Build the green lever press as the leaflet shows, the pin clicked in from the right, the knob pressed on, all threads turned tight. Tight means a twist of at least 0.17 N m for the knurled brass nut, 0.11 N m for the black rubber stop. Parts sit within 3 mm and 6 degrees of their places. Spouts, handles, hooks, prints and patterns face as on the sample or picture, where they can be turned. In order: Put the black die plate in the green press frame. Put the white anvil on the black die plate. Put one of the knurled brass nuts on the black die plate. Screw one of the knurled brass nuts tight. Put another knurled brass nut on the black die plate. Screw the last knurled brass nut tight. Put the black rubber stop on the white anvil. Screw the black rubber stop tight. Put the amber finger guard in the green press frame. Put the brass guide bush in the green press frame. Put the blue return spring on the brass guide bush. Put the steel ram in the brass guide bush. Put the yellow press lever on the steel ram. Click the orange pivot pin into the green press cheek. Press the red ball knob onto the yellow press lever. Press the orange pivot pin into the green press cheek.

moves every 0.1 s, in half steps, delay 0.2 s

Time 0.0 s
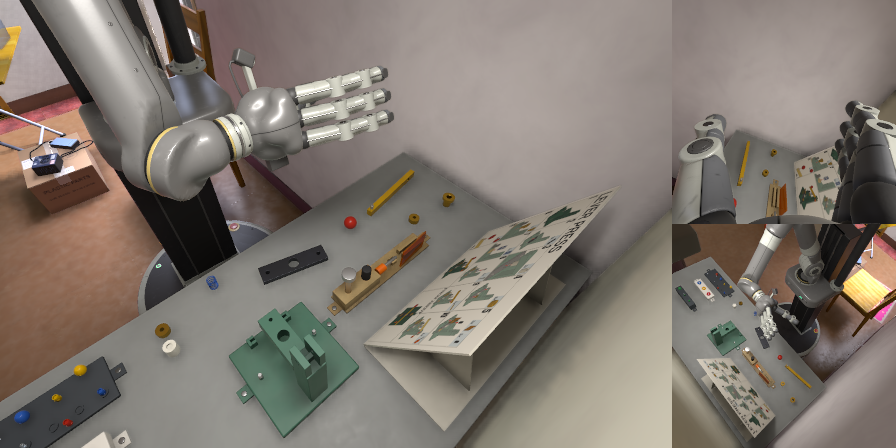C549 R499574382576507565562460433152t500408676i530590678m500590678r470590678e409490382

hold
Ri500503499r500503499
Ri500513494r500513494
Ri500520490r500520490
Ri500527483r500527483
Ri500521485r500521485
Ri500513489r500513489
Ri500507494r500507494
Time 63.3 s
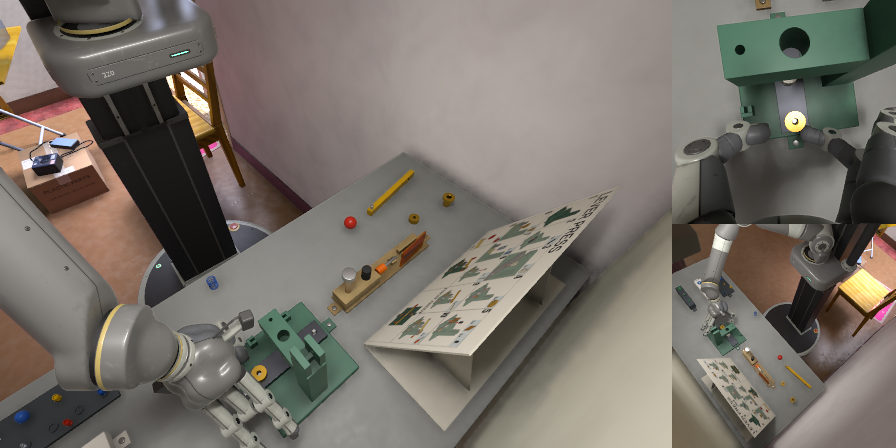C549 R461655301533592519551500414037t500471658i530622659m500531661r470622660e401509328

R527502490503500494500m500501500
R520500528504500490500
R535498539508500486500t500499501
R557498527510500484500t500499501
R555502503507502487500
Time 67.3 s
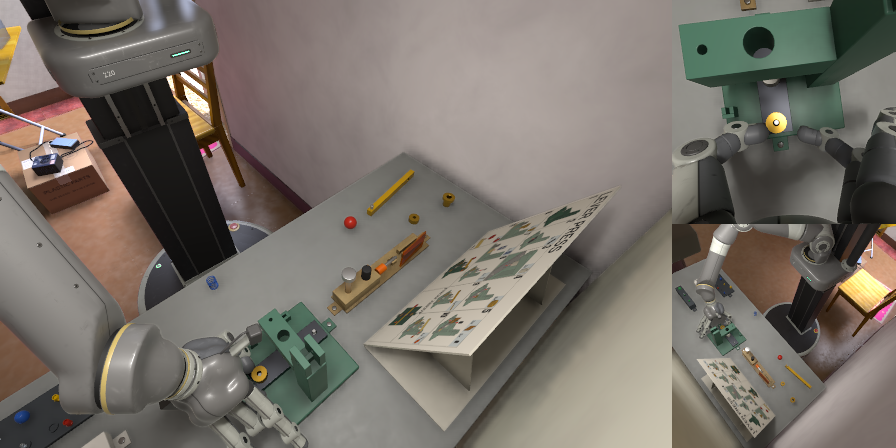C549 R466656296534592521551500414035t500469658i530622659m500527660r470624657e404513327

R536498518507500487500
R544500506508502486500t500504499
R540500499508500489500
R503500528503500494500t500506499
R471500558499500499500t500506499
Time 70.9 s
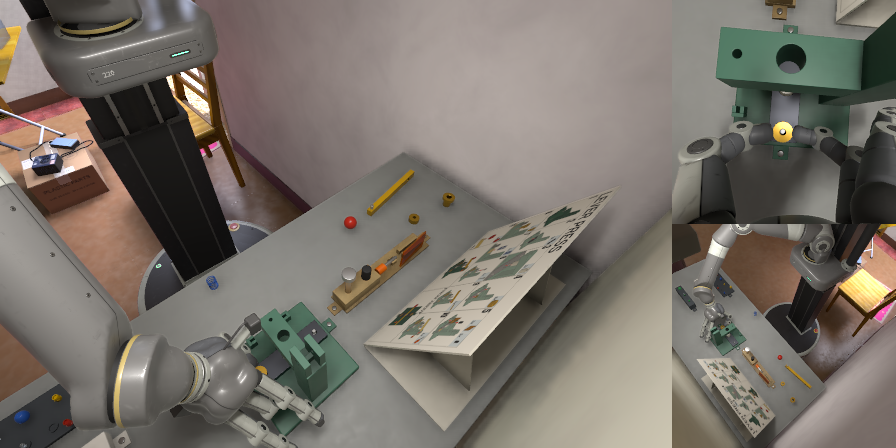C549 R467655299532590530569500427022t500474658i530621660m500520660r470625657e405516326

R499500501t500517491i500494505m500473483r500492506
Rt500518490i500494504m500472482r500492506
Rt500518490i500493505m500471482r500492506
Ri500495504r500492505
Rt500518490i500493504r500492505
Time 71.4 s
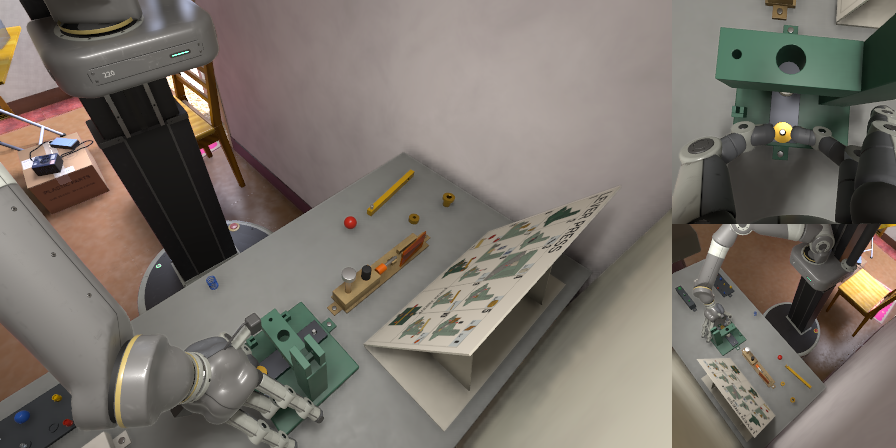C549 R467655300531590530569500428018t500477657i530614666m500518659r470615664e405516326

Ri500496502r500492505
R500502500500502500500i500499500r500492505
R500502500500516500500i500505497r500492505
R497502500501530501500
R496502499503538500500
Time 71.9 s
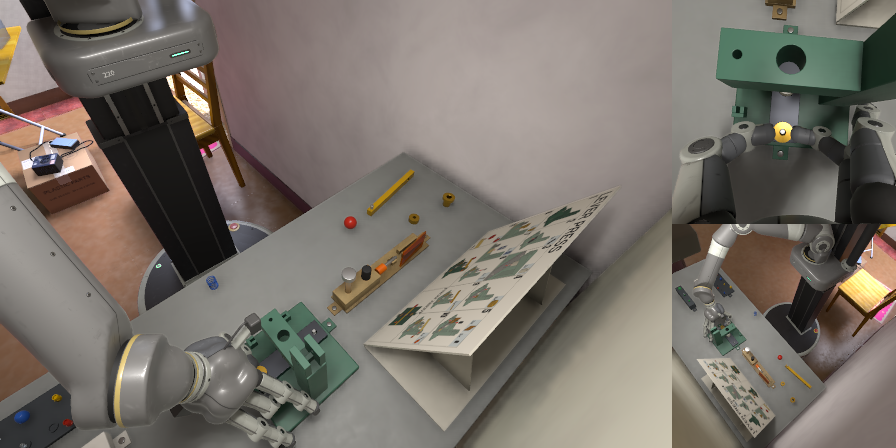C549 R467655299532590529568500426018t500477658i530601674m500518660r470606671e404516327

R496502499503540500500
R496502499500540500500
R497502500500540500500
R497502500500542500500
R500502500501540501500
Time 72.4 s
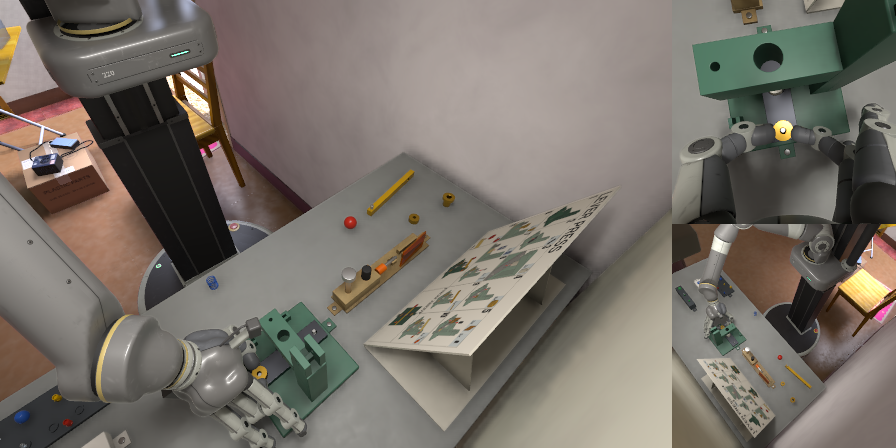C549 R466655299539590519544500410018t500477657i530608671m500519660r470599675e400512327

R500502500501540501500
R500502500500538500500
R500502500500524500500
R501502499
Rt500517491m500470479r500499500
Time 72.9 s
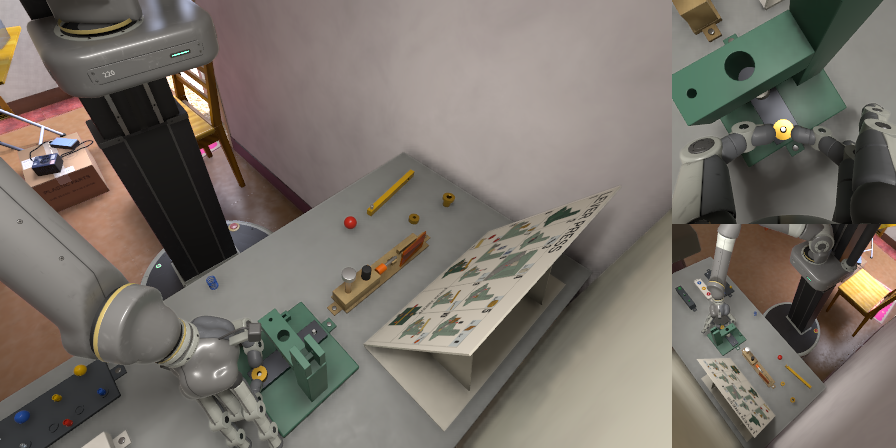C549 R466655299544590505511500401018t500478657i530608671m500519660r470599675e397508328

hold
Rt500513493m500476485
Rt500505498m500491496
Rt500499500m500501500r500501500
Rt500498500m500502500
Rt500496500m500503499
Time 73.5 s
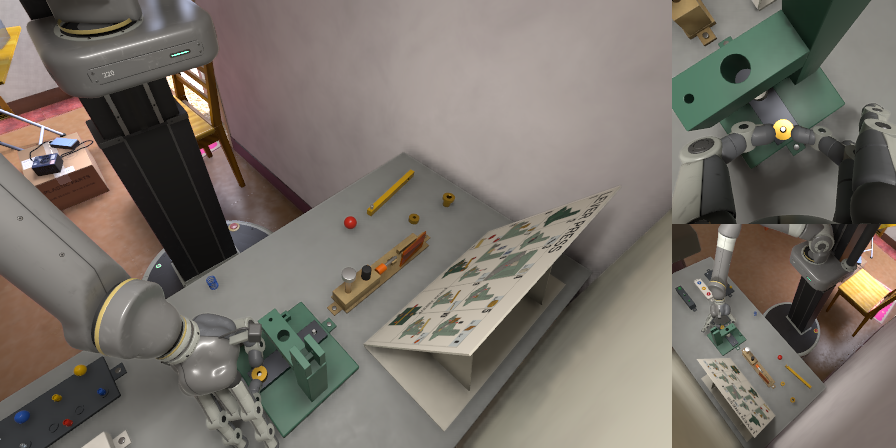C549 R466655299543590504508500400018t500477657i530608671m500519661r470598675e397508328

Rt500495500m500504499
Rt500492502i500508494m500507500r500513493
Rt500495501i500507495m500505500r500519488
Rt500498501i500512490r500517488
Ri500510492
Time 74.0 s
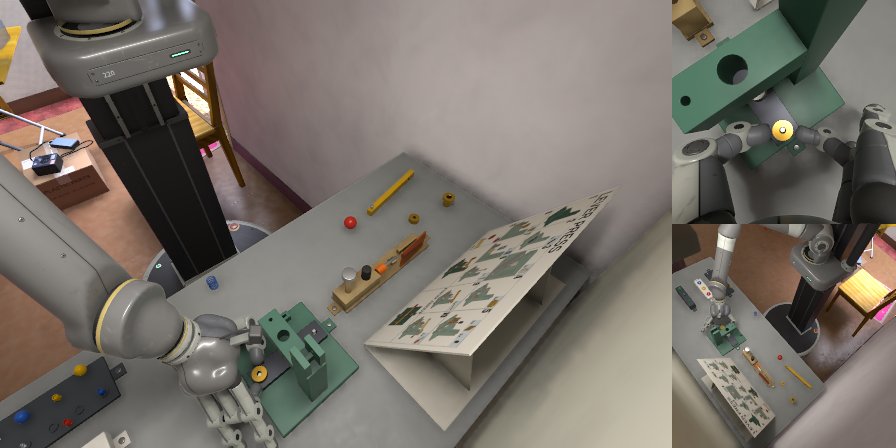C549 R466656299543590503507500400031t500471657i530610669m500526660r470607671e397508328

Rt500501500i500507494r500507494
Ri500506495r500505496
Rr500506495
hold
Ri500505496r500505496
R499498501t500498501i500505496m500502500r500505496
R492490500i500505496r500505496
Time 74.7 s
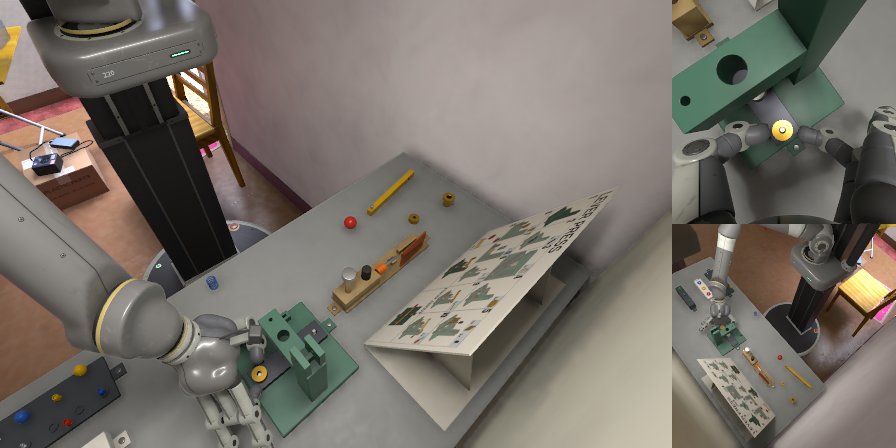C549 R466656299544590503507500400033t500471658i530618663m500527660r470617664e397508328

R483476500t500498500i500504496r500505496
R476452510500502500500
R475430523500504500500i500503497
R479416536500504500500i500505496
R487410548500504500500
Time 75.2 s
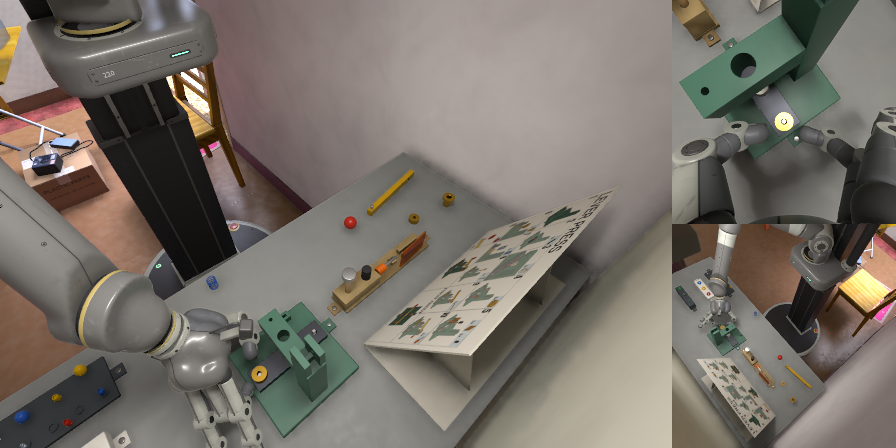C549 R463650300544590503506500400037t500469658i530621660m500529660r470623658e394502329

R501414559501510501500i500502498
R518424570501514501500
R537446580501518501500
R551466586503522503500
R561482584501524504500
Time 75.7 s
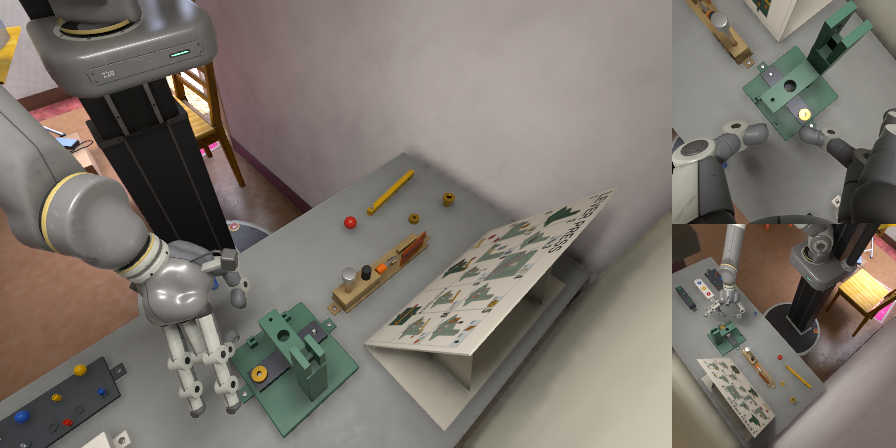C549 R461627314543590498497499400037t500469658i530625657m500529660r470625657e390479342

R566492584500526503500
R571498585500526503500
R569500584500526503500
R569500584500524503500
R569500584500524503500e582504524
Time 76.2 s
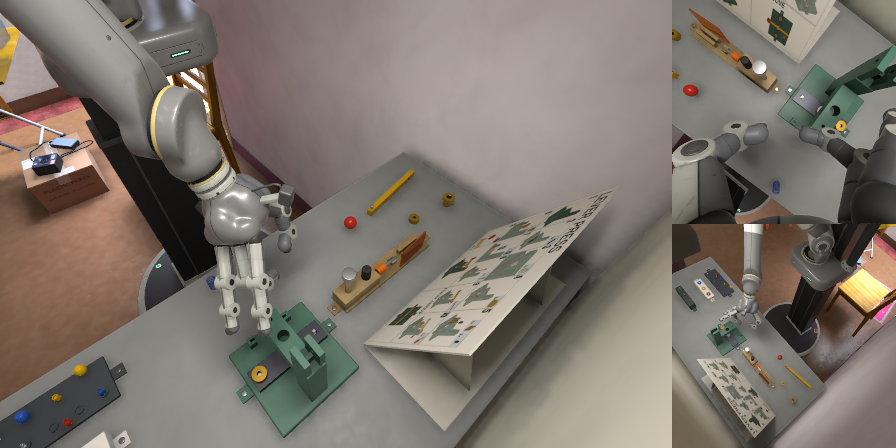C549 R478622337539591489474499404037t500469658i530625657m500529660r470625657e406471349

R571500582500526503500e587506531
R571500582500526503500
R573502582500526503500
R572508581500526503500
R573516577500526503500e590528545
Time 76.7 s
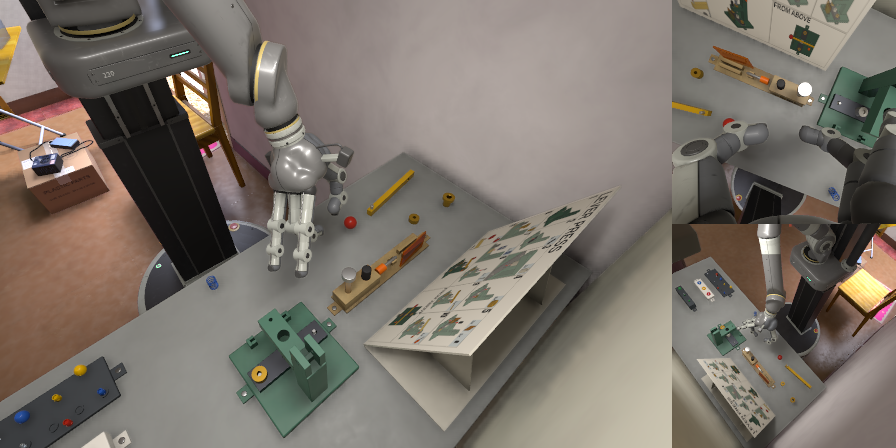C549 R497622359533592480450499413037t500469658i530625657m500529660r470625657e430471357

R576522571500526503500e587538543
R577530567500524503500e585548541
R579536562500524503500e583556541
R580544558501524501500e577564541
R580548553500522500500e571572539
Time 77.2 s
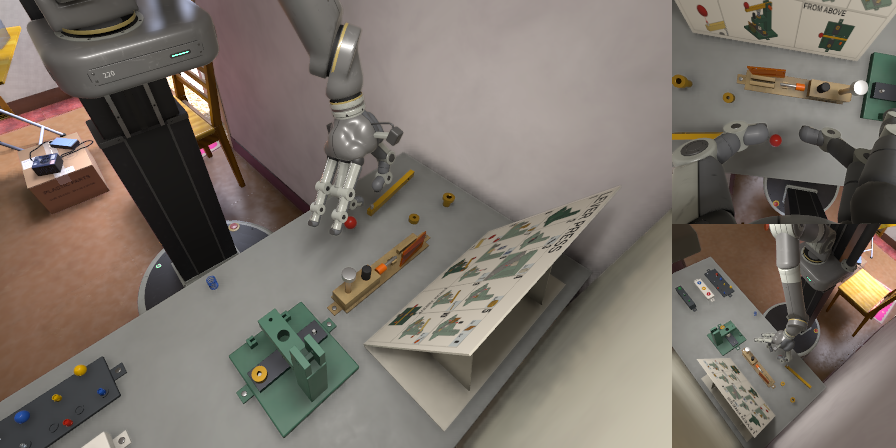C549 R517627380524593473430497428037t500469658i530625657m500529660r470625657e455480370

R579550551500522500500
R577552547501522501500
R564560534501518501500
R548564519500512500500
R526550505
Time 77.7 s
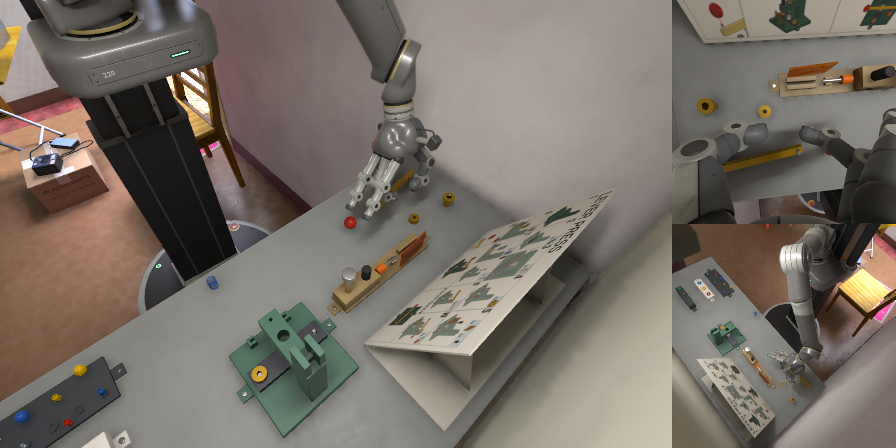C549 R539641395515594469416496446037t500469658i530625657m500529660r470625657e475500382

R508532494500500497500
R500514494
R500504497
hold
hold
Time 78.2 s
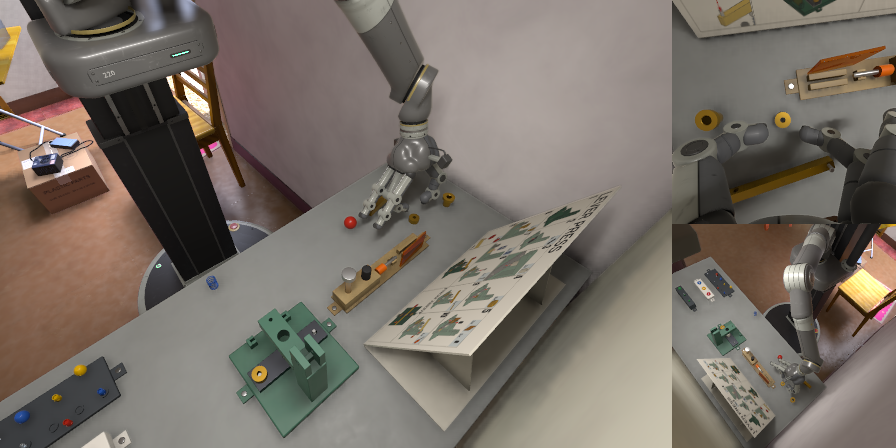C549 R546652397513594468413496451037t500469658i530625657m500529660r470625657e481513386

hold
hold
R499508499
R500520497
R501536493
R503544491
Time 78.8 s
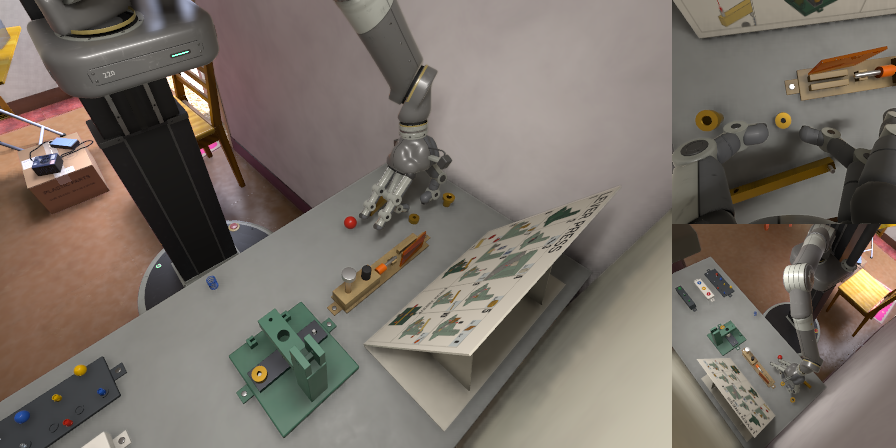C549 R546653396513594468413496450037t500469658i530625657m500529660r470625657e481513386

R503536491
R503522494
R500510497
hold
hold
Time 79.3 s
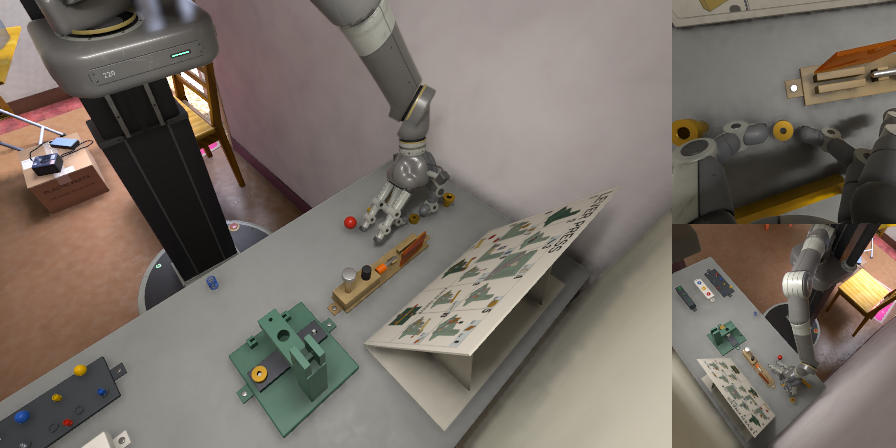C549 R547662395513594468413496451037t500469658i530625657m500529660r470625657e482521387

Rt500505501m500495500
hold
Rm500495500
Rt500503500m500495500
Rt500503500m500495500
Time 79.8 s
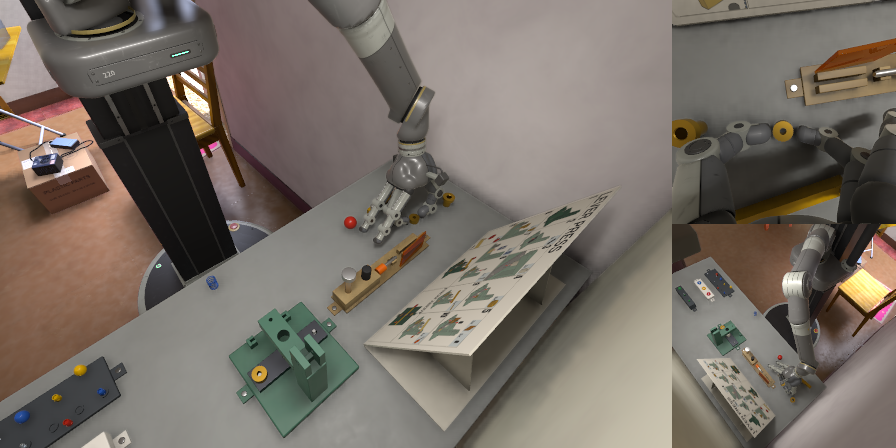C549 R547662395514594469413496450029t500472658i530625657m500525660r470625657e482521387

Rm500495500
Rt500503500m500495500
Rt500500499i500499501m500498498r500499501
Rt500501499i500494505m500496497r500495504
Ri500493506r500493506
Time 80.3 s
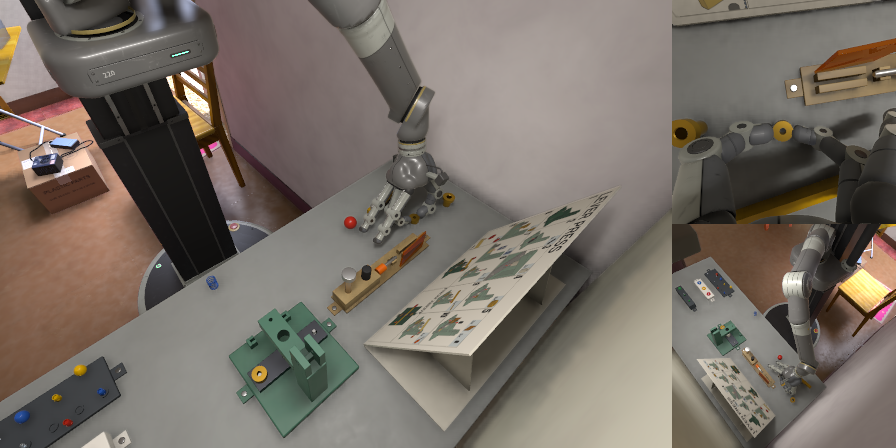C549 R547662395514594469413496450022t500475658i530625657m500520661r470625657e482521387

R500494500t500503499i500492506m500495498r500493506
R501482501i500492506r500492506
R500462492500504500500i500492506r500492506e490476485
R495442473500510500500t500502499i500492505m500497499r500492506e481458476
R492430451501516499500m500498500r500492505
